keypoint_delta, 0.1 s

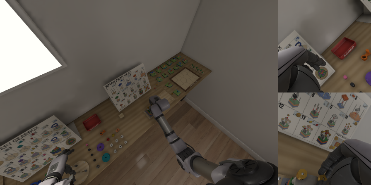R 113 805 377, 0 100 0, -33 0 94, 9, tips 15 35 124, 22 60 125, 5 60 125, -12 43 56, -28 40 51. L -380 690 -34, 0 100 0, 47 0 -88, 96, tips 15 12 123, 26 -105 124, 5 -106 125, -16 -106 122, -40 -102 103. Base. Head -28 58. Camera 910, 0 85 53, 100 0 0

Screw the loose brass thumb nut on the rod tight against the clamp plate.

R500500500499500509503500491t501507498i500497499m500496499r500499501l500499501 L500500500 B500500500
